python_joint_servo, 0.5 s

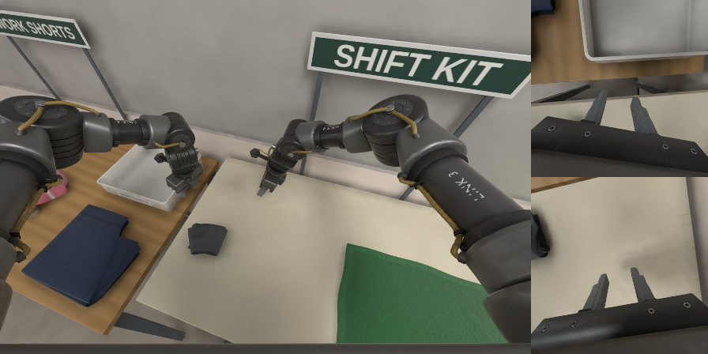R joints 86 1 -125 65 -35 12 -92, 610 12 910, 9 35 -93, 97 -26 0, 40. L joints 87 23 -117 79 -67 -12 23, 597 280 921, 15 21 -97, 82 -58 0, 41. Torso joints 858. Base. Head 0 50. Camera 127 2 1549, 64 0 -77, 0 -100 0
right.servo_j([1.498, 0.018, -2.181, 1.128, -0.605, 0.211, -1.614])
right.gripper.move(0.040)
left.servo_j([1.516, 0.397, -2.043, 1.385, -1.175, -0.206, 0.404])
left.gripper.move(0.041)
torso.move(0.858)
base.move(0.000, 0.000, 0.000)
head.move(-0.001, 0.872)

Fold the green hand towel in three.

right.servo_j([1.499, 0.023, -2.181, 1.136, -0.604, 0.208, -1.614])
left.servo_j([1.515, 0.391, -2.043, 1.379, -1.177, -0.204, 0.404])
base.move(0.000, 0.000, -0.140)
